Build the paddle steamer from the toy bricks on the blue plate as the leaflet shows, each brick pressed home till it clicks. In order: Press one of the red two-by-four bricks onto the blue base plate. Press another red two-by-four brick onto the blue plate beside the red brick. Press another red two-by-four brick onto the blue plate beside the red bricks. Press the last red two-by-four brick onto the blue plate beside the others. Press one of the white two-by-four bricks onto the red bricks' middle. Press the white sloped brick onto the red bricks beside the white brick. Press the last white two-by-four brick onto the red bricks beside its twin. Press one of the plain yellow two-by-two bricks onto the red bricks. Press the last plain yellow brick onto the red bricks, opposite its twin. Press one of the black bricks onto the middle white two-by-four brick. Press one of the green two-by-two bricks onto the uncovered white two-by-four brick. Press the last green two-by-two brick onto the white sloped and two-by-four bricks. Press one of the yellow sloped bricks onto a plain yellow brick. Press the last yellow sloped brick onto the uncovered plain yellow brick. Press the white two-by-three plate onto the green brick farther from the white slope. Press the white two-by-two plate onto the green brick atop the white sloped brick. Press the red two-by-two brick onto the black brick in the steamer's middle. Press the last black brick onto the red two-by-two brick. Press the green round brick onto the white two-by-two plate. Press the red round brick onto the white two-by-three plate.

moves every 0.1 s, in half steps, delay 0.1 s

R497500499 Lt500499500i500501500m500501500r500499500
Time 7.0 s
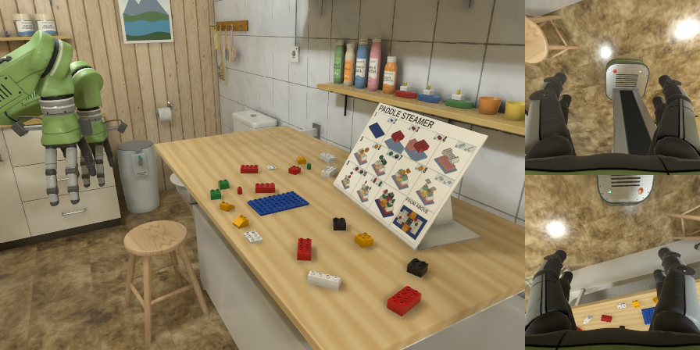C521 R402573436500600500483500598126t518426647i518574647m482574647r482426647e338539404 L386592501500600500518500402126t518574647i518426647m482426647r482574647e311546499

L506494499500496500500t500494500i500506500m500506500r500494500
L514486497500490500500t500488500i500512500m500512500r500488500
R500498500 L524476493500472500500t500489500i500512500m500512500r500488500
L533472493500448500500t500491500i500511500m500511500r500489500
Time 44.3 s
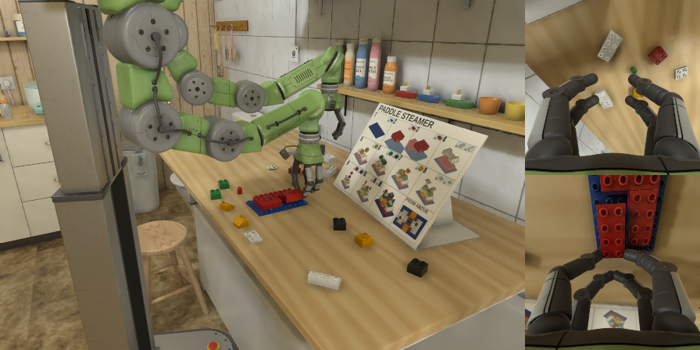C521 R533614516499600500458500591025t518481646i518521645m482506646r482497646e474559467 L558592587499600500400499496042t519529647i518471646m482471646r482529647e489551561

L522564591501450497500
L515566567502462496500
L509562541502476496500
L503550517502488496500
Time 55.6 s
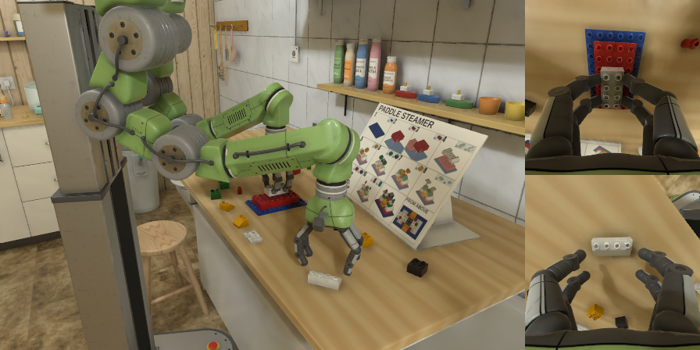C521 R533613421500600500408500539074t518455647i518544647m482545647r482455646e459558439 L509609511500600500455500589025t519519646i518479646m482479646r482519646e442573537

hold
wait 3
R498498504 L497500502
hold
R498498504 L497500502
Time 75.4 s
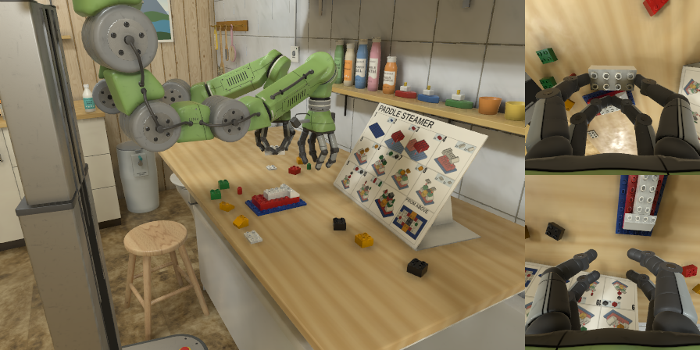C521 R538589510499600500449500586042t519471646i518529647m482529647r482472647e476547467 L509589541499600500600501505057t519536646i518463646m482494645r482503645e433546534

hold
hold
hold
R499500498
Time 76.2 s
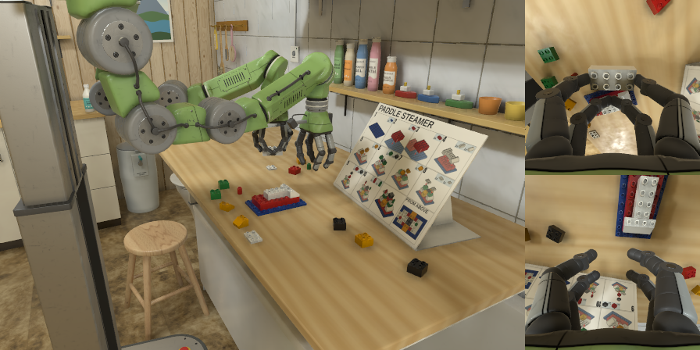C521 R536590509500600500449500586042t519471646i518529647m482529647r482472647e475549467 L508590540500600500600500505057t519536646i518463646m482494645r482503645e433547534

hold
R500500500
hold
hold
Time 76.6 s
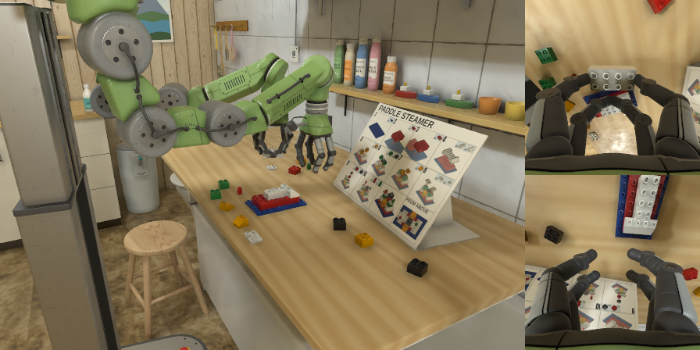C521 R537592509499600500449500586042t519471646i518529647m482529647r482472647e476550467 L508592540500600500600500505057t519536646i518463646m482494645r482503645e434549534

R500486491 L491486489500508500500
R507478480500502500500 L487478477500522500500e497496495
R523476455500504500500 L477480451500546500500e488508486
R539480427500508500500e519478473 L466490425500570500500e480520481
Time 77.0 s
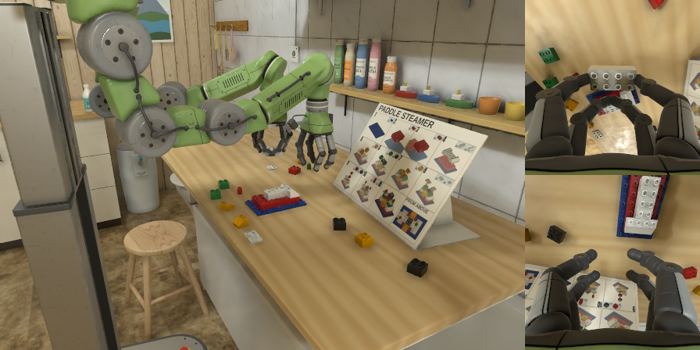C521 R537590509500600500449500586042t519471646i518529647m482529647r482472647e476549466 L507590539500600500600500501057t519536646i518463646m482494645r482503645e433548533

R550488407500510500500e522478462 L459504404498588501500i501550478e474524478
R555500395500510500500 L456522399498596501500e469518478
R556514392499510498500 L454544399498596501500
R557522394499510498500 L457558409498588501500
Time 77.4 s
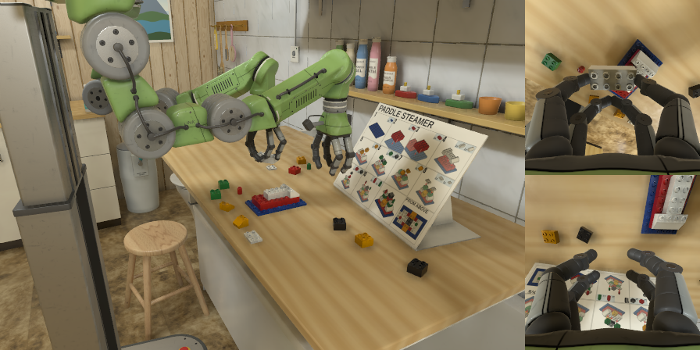C521 R547588490499600500455499589042t519471646i518529647m482529647r482472647e480545459 L499590520500600500582500443057t519536646i518463646m482494645r482503645e427552529

R555534399499510498500 L466568432498566501500
R553544403499510498500 L479566459498542501500
R547556413499508498500 L488554479498522501500
R541564426499508498500 L495534491
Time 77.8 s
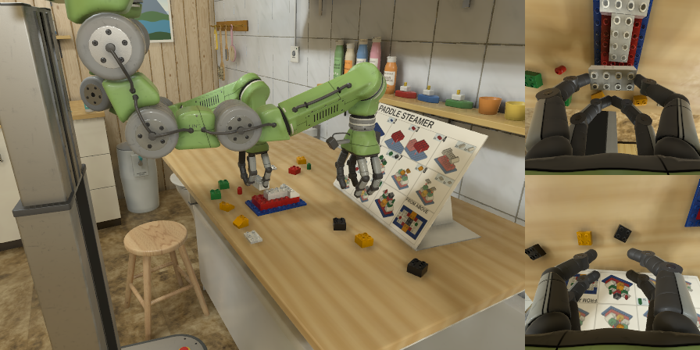C521 R560594469499600500461499592042t519471646i518529647m482529647r482472647e487548451 L493603505499600500545500411057t519536646i518463646m482494645r482503645e421559527

R528566447 L496516498
R516562468 L498504501
R505546485500502496500
R498530497
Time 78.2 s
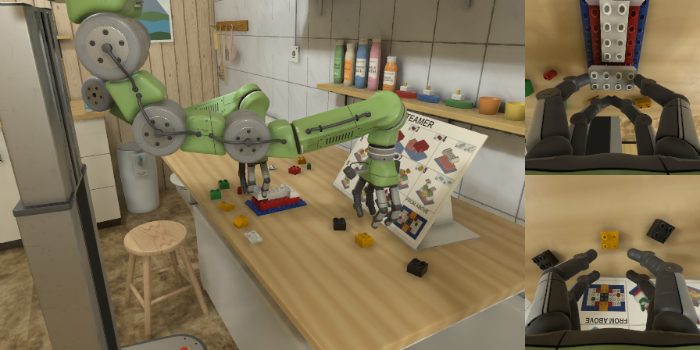C521 R567608457499600500465499594042t519471646i518529647m482529646r482472647e491553446 L493608504499600500541500409057t519536646i518463646m482494645r482503645e421561527

hold
R498504504
R499500503500500500500
Li501550478
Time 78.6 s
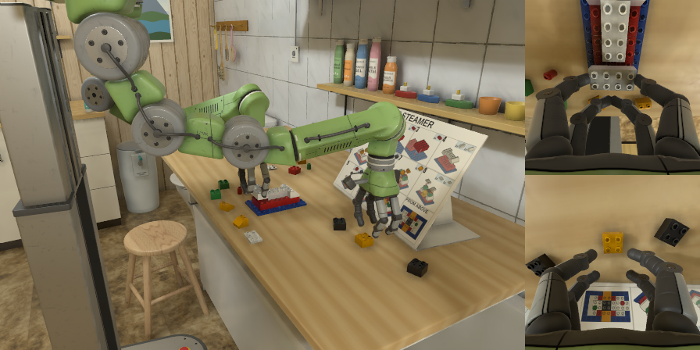C521 R567612456500600500465500594042t519471646i518529647m482529646r482472647e490555445 L492608504499600499542500409057t519536646i518463646m482494645r482503645e421561527

Li501550478
R496496500 Li501550478
R496496500 Li501550478
L497498502i501550478
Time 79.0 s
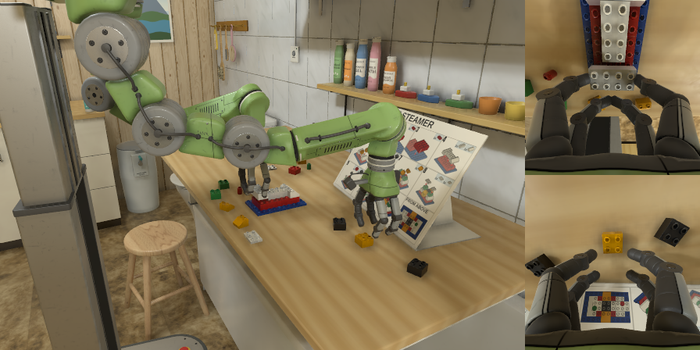C521 R567612456500600500465500594042t519471646i518529647m482529646r482472647e490555445 L493608504499600499542500409057t519536646i518463646m482494645r482503645e421561527

L495498503i501550478
L497500502i501550478
Li501550478
Li501550478
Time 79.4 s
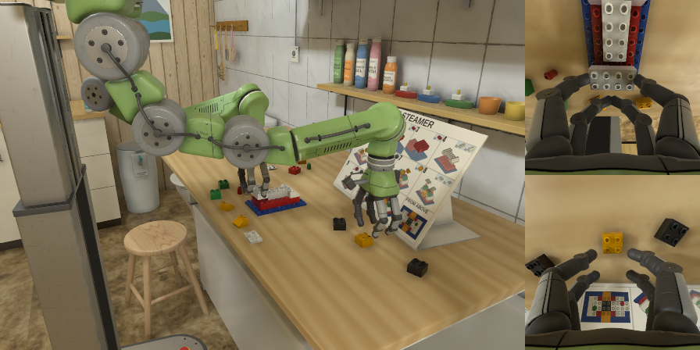C521 R567612456500600500465500594042t519471646i518529647m482529646r482472647e490555445 L492608504499600499542500409057t519536646i518463646m482494645r482503645e421561527

Li501550478
R498504501 L500502500i502550478
R497514502 L504508500502502499500i502550478
R497522502t500504500i500495500m500495500r500505500 L506510499i502550478
R498524501 L505508501i502550478
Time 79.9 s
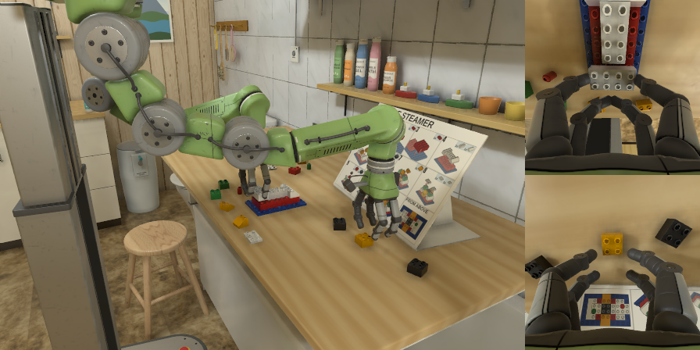C521 R567614456500600500466500594042t519471646i518529647m482529647r482472647e490555445 L493610504499600500541501409057t519536646i518463646m482494645r482503645e421562527

R498518501t500504500i500495500m500495500r500506500 L501506502i502550478
R497508499t500504500i500495500m500495500r500506500 L499504503i502550478
R496502500t500504500i500495500m500495500r500505500 L497504502i502550478
Rt500504500i500495500m500495500r500506500 L496506500i502550478
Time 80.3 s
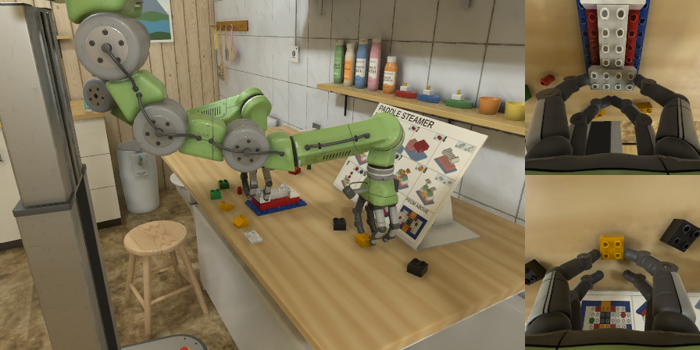C521 R567618456500600500465500594030t519477646i518523647m482523646r482479647e490557445 L494611504499600500541501409057t519536646i518463646m482494645r482503645e422562526

R498498501t500499500i500500499m500495500r500506500 L496508500i502550478
Rm500495500r500506500 L496510500i502550478
R501500502m500495500r500506500 L496514500500500500500t499466489i502550478
Rm500495500r500506500 L496518500i502550479
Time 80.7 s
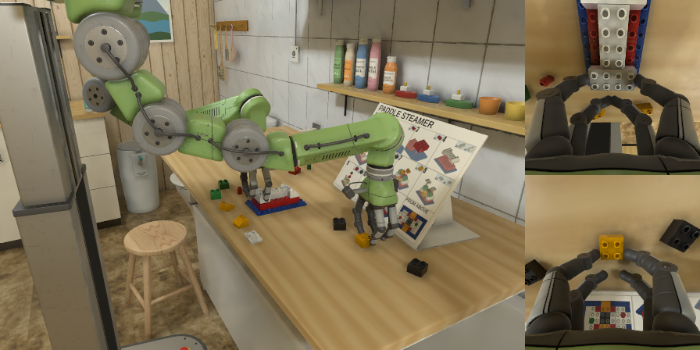C521 R567618456500600500465500594031t519476647i518523646m482517647r482485647e490557445 L494611504500600500541500409056t519535646i518463646m482494645r482503645e421563526

Ri500501501m500495500r500506500 L496520500i502550479
R500500500m500495500r500506500 L496522500i502550479
Rm500495500r500506500 L496526500t500465488i500550480
R503502501m500495500 L496528500
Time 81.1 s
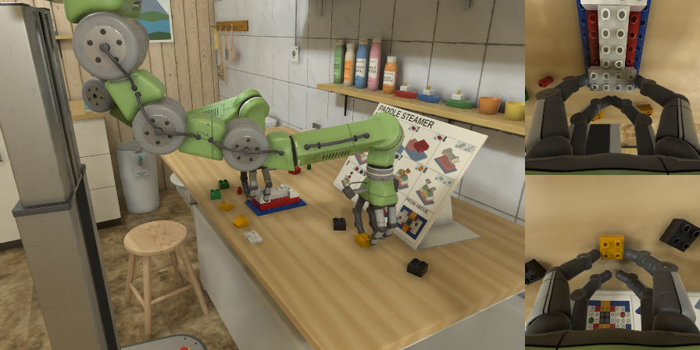C521 R567618457500600500465500594032t519476646i518524647m482511647r482492647e491557446 L494612504501600501541500409056t518535646i518463646m482494645r482503645e421563526

Rm500495500 L496526500
Rm500495500
Rt500512497i500482494m500484492r500518491
Rt500502500i500497499m500497499r500502499
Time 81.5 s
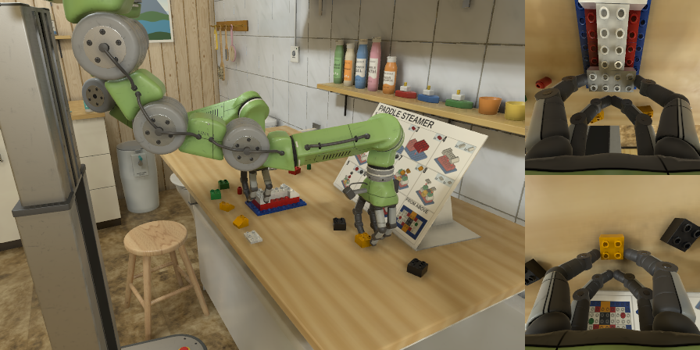C521 R567618457500600500465500594031t519476646i518523647m482507647r482494648e491556446 L494613504502600501541500409056t518534645i518462645m482494645r482503645e421564526

R500498500t500503499i500495499m500493497r500507497
Rt500516494i500478491m500476487r500524486 L495516503t500482496i500528494m500523487r500477487
Rt500528487i500462480m500461473r500539472 L495504503t501500500i500501500m500501500r500499500
Rt500532483i500456473m500457465r500543464 L494498501t500501500i500499500m500499500r500501500
